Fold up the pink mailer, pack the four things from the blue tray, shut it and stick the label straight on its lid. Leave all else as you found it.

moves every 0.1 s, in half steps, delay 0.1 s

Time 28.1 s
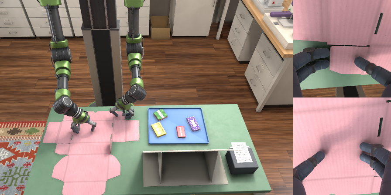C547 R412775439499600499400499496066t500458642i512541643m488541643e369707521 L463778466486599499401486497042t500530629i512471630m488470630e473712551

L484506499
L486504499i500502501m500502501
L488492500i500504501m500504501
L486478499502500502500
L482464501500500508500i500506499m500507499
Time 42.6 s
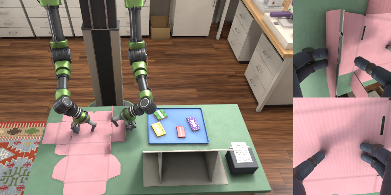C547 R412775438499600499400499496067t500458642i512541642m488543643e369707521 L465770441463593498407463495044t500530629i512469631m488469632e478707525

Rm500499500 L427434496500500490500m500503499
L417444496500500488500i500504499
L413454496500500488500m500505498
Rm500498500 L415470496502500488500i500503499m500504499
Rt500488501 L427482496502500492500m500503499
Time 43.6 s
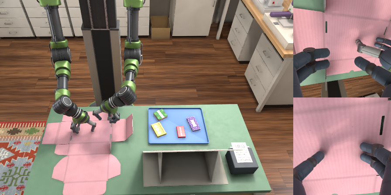C547 R412775438500600499400500496068t500457642i512541642m488542643e369707521 L444753440472596498404472495042t500530629i512471630m488471630e471708527

Rm500497500 L589426503499500514500
Rt500490501 L563444502
L531472500501502504500
L506494499502502500500
Rm500497500
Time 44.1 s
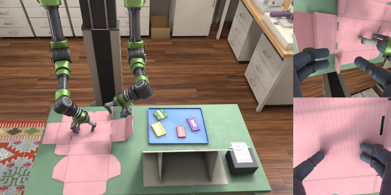C547 R412775438499600499400499496067t500457642i512541642m488542643e369707521 L459740441462593497408462495042t500530629i512471630m488471630e476708527

hold
L499506506500500498500
Rm500497500 L509518538501500486500
Rt500490501 L519530569503500476500
L518528567503500476500
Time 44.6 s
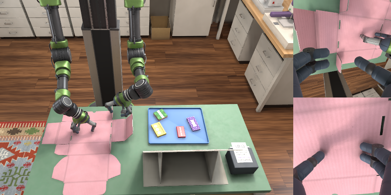C547 R412775438500600499400500496067t500457642i512541642m488541642e369707521 L461741444466594498406466495042t500530629i512471630m488471630e476708528

Rt500490501m500497501
hold
Rt500491501
hold
Rm500497500 L503508494
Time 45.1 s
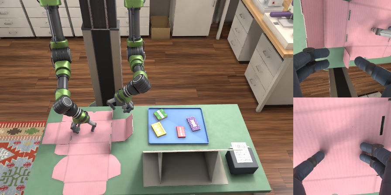C547 R412775438499600499400499496067t500457642i512541642m488541643e369707521 L463744451474597498404474495042t500530629i512470630m488471630e475710536

L528530479501500496500
L556554462499500494500
L575574449500500492500
L575582451500500492500
L550592465501500494500
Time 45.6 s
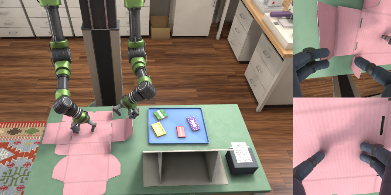C547 R412775438499600499400499496067t500457641i512541642m488541643e369707521 L472753445477597498403477495042t500530629i512470630m488471630e477709531

L518596481500500498500
Rt500491501 L485592493499500504500
L464578497498500510500
L454552497499500518500
Rt500492501 L452528497499500524500
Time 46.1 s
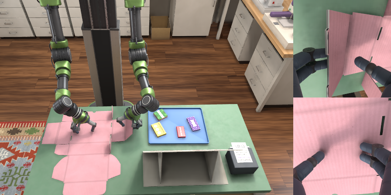C547 R412775438499600499400499496067t500457641i512541642m488541643e369707521 L474771441474597499403474495042t500530629i512470630m488471630e479707526

L452502497498498520500
L454484497499500514500
L451462499499500504500
Rt500492502 L448446496500500498500
L438438496501500494500
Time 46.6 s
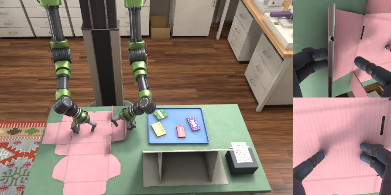C547 R412775438499600499400499496066t500458641i512541642m488541642e369707521 L465770441464593498407464495043t500530629i512469630m488469630e478707526

L427438496502500492500i500503500m500503500
L415448496502500490500i500505500m500505500
Rt500490502 L409462497500500488500i500506500m500506500
L415478498500502488500
L427488498m500504501
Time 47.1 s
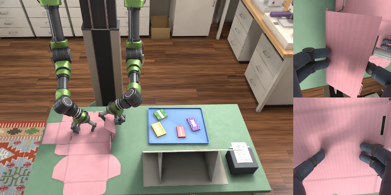C547 R412775438500600499400499496065t500458642i512541642m488540642e369707521 L449756440471596498404471495043t500530629i512471630m488470630e473708528

L460490498
Rm500499501 L494488497502500502500
L537474499500500510500i500499500m500501500
L569456501501498516500i500498500
Rm500500501 L587436502499500518500
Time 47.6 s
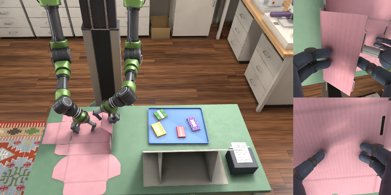C547 R412775438500600499400500496066t500458642i512541642m488539643e369707521 L446752440470595498405470495041t500531629i512472630m488473631e471708527

L589426505499500514500m500499499
Rm500501500 L561444501
L530472502m500498499
L506494499m500499500
L498502498502500500500
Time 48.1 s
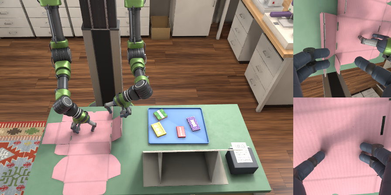C547 R412775438500600499400500496065t500458642i512541642m488540643e369707521 L460740441463593497407463495042t500531629i512471630m488471630e476708527

hold
Rm500501501
R493522507t500499496i500496495m500497495 L490504498501500496500t500504503i500495503m500495503
R483492505t500510488i500488488m500489488 L457510490501500484500t500509512i500489512m500489512
R467460500501500504500t500511498i500493499m500493499 L420516483502500468500
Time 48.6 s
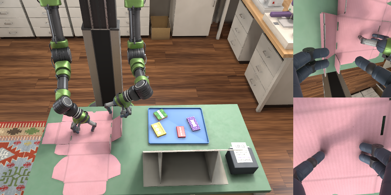C547 R412775438499600499400499496063t500458639i512538640m488538640e369707521 L459740440463593497407463495047t500533631i512468633m488468633e476707527

R445438479500500500500t500521494i500488497m500488497 L396526480502500458500t500507507i500494507m500493507
R424442461501500494500t500523489i500485494m500485494 L392536487501500453500
R408464440502498488500t500495496i500503496m500503496 L403550496500500455500t500502501
R401480424503498484500t500490498i500505496m500505496 L416562502502500460500
R396496415501498484500t500493501i500503499m500503499 L434580514502500470500
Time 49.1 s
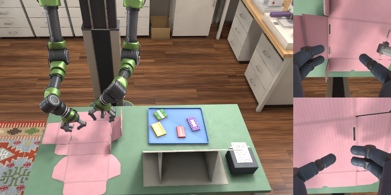C547 R402765433502600500400502496025t500481629i512523632m488523632e366706518 L442746437490599499401489495065t500542641i512459642m488459642e468706523

R399510411499498485500t500497499i500502498m500502498 L450594525
R407530413494498491500i500501500 L467602536500500492500
R420546417491500494500i500502500 L474602538
R446542443492500498500t500499500m500501500 L482590531
R471528470 L488576520
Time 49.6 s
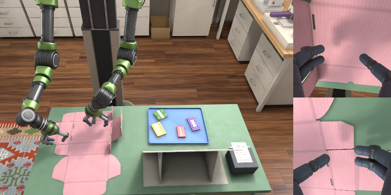C547 R382768414512599498401512494042t500470629i512529631m488529630e357696498 L432765442504600500400504495066t500542641i512459642m488459642e463707526

L494562511
L498552508
L499536506
hold
hold
